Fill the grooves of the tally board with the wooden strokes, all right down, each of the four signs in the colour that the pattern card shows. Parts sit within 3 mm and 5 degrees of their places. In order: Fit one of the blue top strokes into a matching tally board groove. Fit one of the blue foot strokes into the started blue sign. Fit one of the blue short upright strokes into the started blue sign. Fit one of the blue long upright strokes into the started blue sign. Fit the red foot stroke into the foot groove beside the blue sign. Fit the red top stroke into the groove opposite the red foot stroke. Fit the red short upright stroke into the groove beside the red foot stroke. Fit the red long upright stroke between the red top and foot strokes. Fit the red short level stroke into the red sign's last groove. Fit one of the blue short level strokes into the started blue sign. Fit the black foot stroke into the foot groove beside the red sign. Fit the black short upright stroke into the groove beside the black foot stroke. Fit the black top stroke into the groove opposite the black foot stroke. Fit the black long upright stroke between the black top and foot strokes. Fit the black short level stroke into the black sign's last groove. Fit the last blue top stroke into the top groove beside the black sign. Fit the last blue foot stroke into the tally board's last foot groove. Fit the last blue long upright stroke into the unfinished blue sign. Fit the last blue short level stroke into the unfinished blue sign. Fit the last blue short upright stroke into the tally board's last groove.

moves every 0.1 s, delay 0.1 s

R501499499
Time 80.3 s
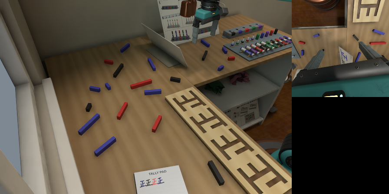C541 R564608467500600500421500439110

B503497503
B510488509
B520476518
B530465525
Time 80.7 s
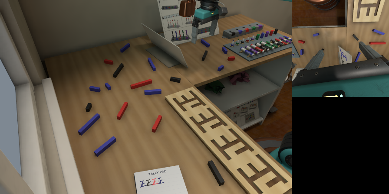C541 R563608470500600500423500437110

B537459531
B539456533
B538456533
B535460530
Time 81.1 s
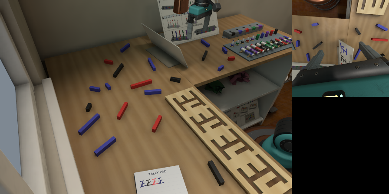C541 R559608483500600500429500430110

B528468524
B518479516
B508491507
hold
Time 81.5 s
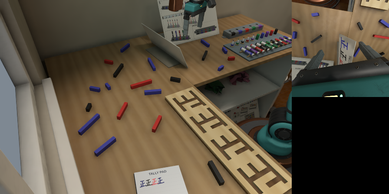C541 R556608490500600500432500426110

hold
hold
hold
hold
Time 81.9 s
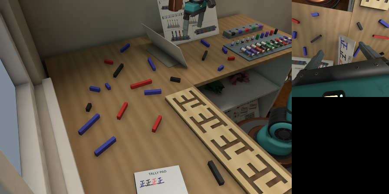C541 R556608489500600500432500426110

hold
R495500503500496500460
R487502508500492500460
R477504515500486500460
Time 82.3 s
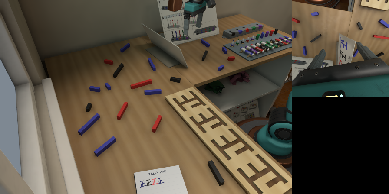C541 R555608490500600500434500425086

R469506520500481500460
R464507523500478500460
R462508524500477500500
R461508524500476500500
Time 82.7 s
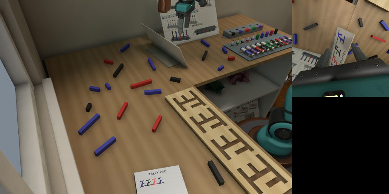C541 R544610496501600500451500413055

R461508524500476501500
R461507525500476501500
R461507525500476501500
R461508525500476500500
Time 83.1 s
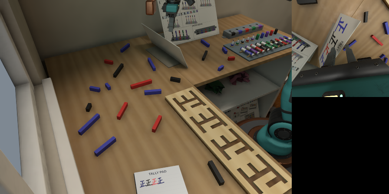C541 R530614506500600500481500402030

R461508524500476500500
R461508524500476500500
R461507524500476501500
R460508525500476501500
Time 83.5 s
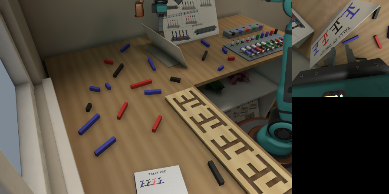C541 R518616514501600500505500400030

R460508525500476501500
R460511525500476500500
R461514525500476500500
R461519525500476500500
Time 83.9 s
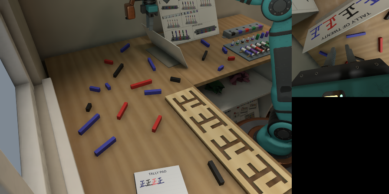C541 R503620523501600500536499407030

R461524525500476501500
R461528525500476501500
R461529525500476501500
R461530525501476500500
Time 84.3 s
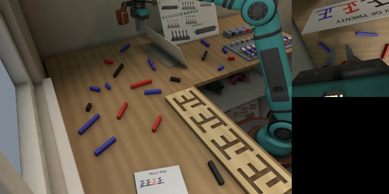C541 R491628531500600499558499419030

R461530525501476500500
R461531524500476500500
R462532524500477501500
R468535521500480501500
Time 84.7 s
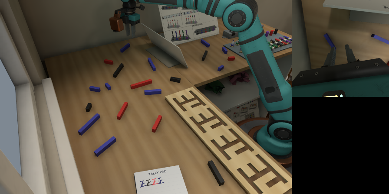C541 R476640541500600500580499441030

R475536516500484501500
R485532510500490500500
R492524505
R498514502
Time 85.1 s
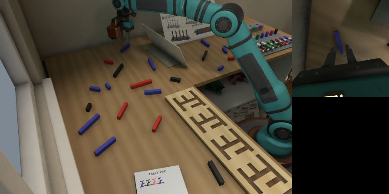C541 R470650545500600500588500453030

hold
hold
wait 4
R502497500
hold
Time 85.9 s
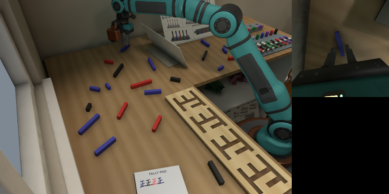C541 R469653545500600500588500453030

hold
hold
hold
R501506501
R502514501
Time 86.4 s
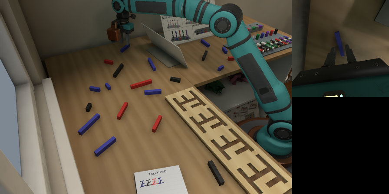C541 R469653545500600500588500453030

R502517502
R502515501
hold
R501503500
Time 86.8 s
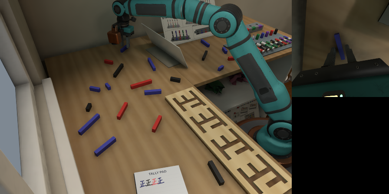C541 R469658546500600500588500453030

hold
hold
R501498500500500500470
hold
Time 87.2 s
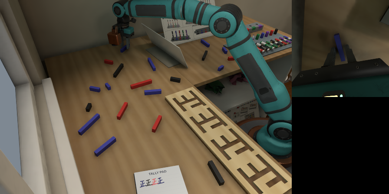C541 R469659546500600500588500453030

hold
hold
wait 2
R501488500
R502476497500499501500
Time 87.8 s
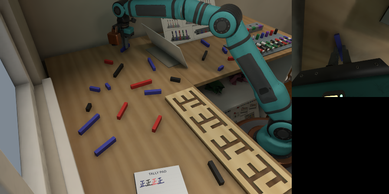C541 R469659546500600500588500453013

R507462489500497501500
R514456477500495500500
R522463461500492500500
R528476449500489500500
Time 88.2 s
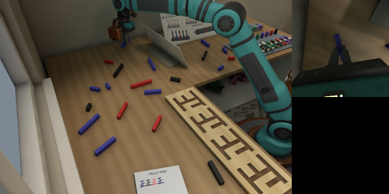C541 R472646540500600500590500457013

R533487441500488500500
R535491439500487500500
R535493438499487500500
R535493438499487500500
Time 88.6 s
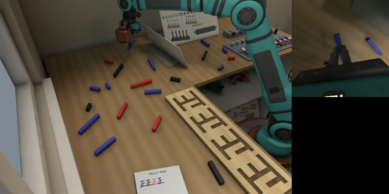C541 R481643522500600501595500469013

R535494438499487500500
R535495438500487500500
R535495438500487500500
R535496438500487500500
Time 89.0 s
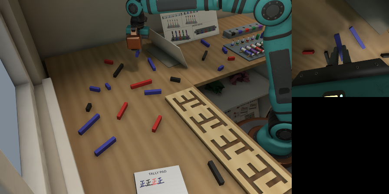C541 R492642501500600501599501484013

R535497438499487499500
R535498438499487499500
R535499438499487499500
R535499438499487500500
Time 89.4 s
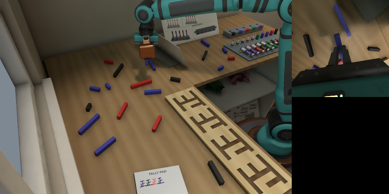C541 R503642480500600501600500499013

R535499437499487500500
R535500438499487500500
R534501438499487500500
R534502438499487500500
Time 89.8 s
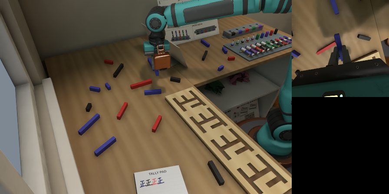C541 R515642456500600500599500517013

R534502438499487500500
R535503438500487500500
R535503438500487500500
R534504439499487500500
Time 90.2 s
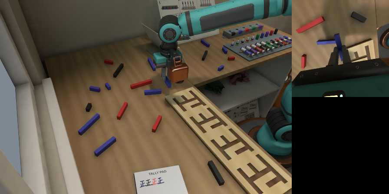C541 R525644435500600501595500531013

R531507444499488500500
R527509452499490500500
R520512465499493500500
R513512477499496500500
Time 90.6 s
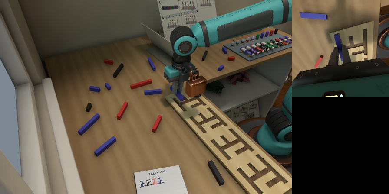C541 R534646419500600501591500542013

R507509488
hold
R502500498500499500500
hold
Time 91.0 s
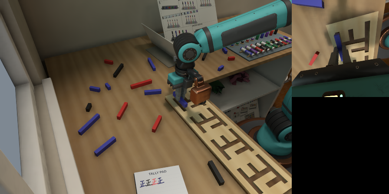C541 R536649415500600500590500544013

hold
hold
R501501500
R500504500
R500510500
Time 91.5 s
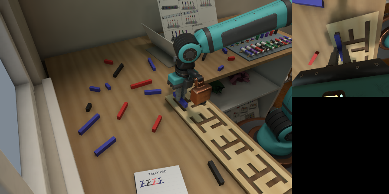C541 R536650415500600500589500545013

R501514500
R501515500
R502513500
R501508500
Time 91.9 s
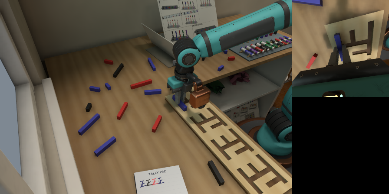C541 R535655415500600500589500545013

hold
hold
hold
R501499500500500500517
hold
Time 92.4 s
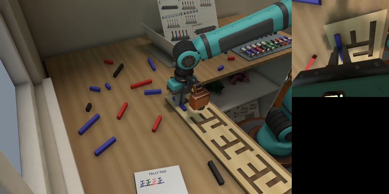C541 R535656415500600500589500545013

hold
hold
R502497500
R501488501
R500477505
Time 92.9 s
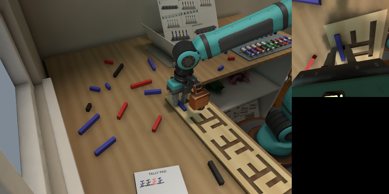C541 R535656415500600500589500545030

R494468518500502499500
R488467534
R482475550501504498500
R479483560501504497500
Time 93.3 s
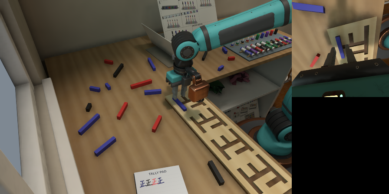C541 R534648420501600500590499544030

R478490565502505497500
R476494566502505497500
R476496567502505497500
R476497567502504497500
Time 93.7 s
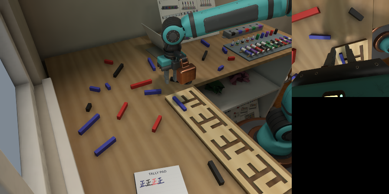C541 R526643443505600501592496538030

R477498568502504497500
R477500568502504497500
R476502567502505497500
R476503567502505497500
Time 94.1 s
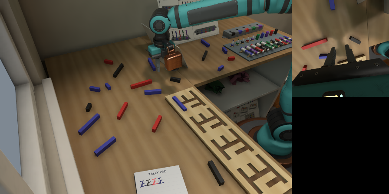C541 R519643463508600501593492535030

R476504567503505497500
R477506566503504497500
R481512558502504498500
R486518548502503499500
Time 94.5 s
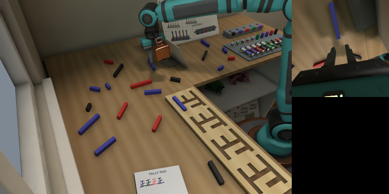C541 R510645488512599503595488529030

R492520532
R497518518501501500500
R500512508
hold
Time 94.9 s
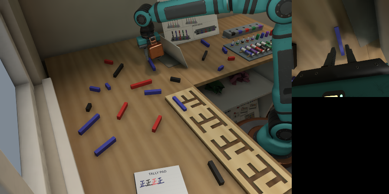C541 R507651498513599503596487526030

hold
hold
R502508500
R503515500
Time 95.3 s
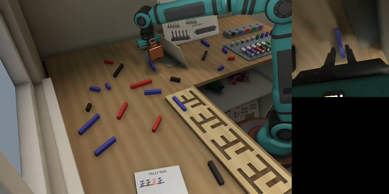C541 R508653499513599503596486526030

R504519501
R504516501
hold
hold
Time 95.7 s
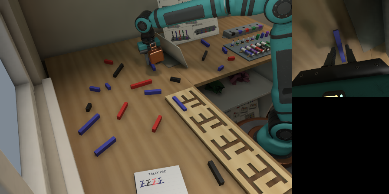C541 R508659499513599503596486526030

R501500500
hold
hold
R501499500500500500470
hold
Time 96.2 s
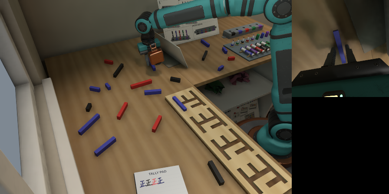C541 R508659499513599503596486526026

hold
hold
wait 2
R500487499
R500475497
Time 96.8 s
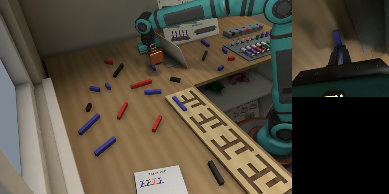C541 R508659499513599503596486526013

R504460488
R512454477
R523460463
R534471453
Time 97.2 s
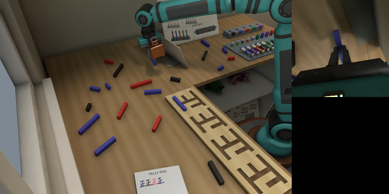C541 R510647494513599504596486526013

R540483446
R543490443
R544495442
R544499442499498501500
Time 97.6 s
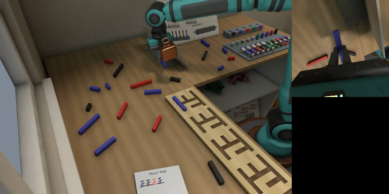C541 R522642476513599504596486526013

R544501442498496502500
R543503442498494504500
R543504442497493504500
R543505442497492505500
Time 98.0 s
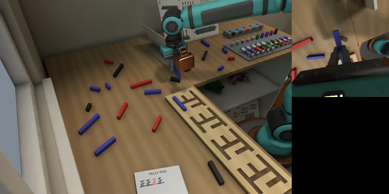C541 R537643454509599504594490532013

R543505441497492505500
R542505442497492506500
R538508447497492505500
R533511455497493504500
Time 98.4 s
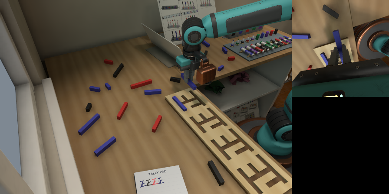C541 R549645437504600502592496539013

R524514468498495503500
R515514479498497502500
R508511489
hold
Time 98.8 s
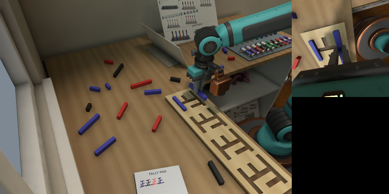C541 R556649426500600500590500544013

hold
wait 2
R501500500
R501503500
R501509500
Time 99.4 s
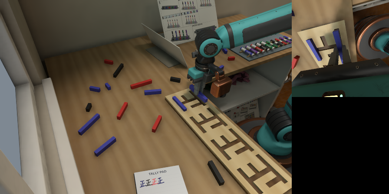C541 R557650425500600500589500545013

R501513500
R501515500
R501513500
R501509500
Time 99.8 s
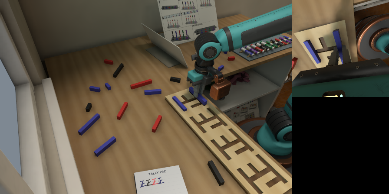C541 R557654425500600500589500545013

hold
hold
hold
R501500500500500500517
hold
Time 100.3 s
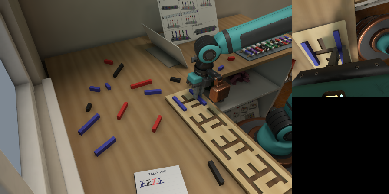C541 R557657425500600500589500545013

hold
hold
R501493500
R502482501
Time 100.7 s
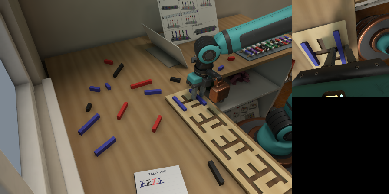C541 R557657425500600500589500545030

R506471509500501500500
R514464523500502500500
R522467539500504500500
R529476552500505500500
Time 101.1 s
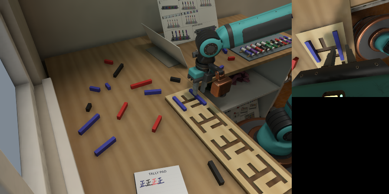C541 R558650428500600500590500544030

R533486560501506500500
R535492563501507500500
R536494564501507500500
R536495564501507500500
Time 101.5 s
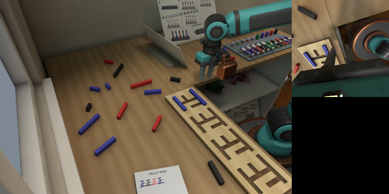C541 R570643449500600499593501537030

R536496564501507500500
R536497564501507500500
R536498564501506499500
R536499565502506499500
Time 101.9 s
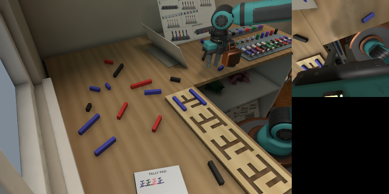C541 R582642469499600499595501530030

R535500565502507499500
R535501565502507499500
R536502565501507499500
R536503565501507499500
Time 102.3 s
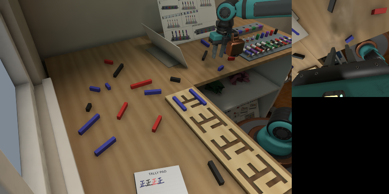C541 R592642488499600499597501524030

R536504564501507500500
R536504564501506500500
R536505564501506499500
R536506565501506499500
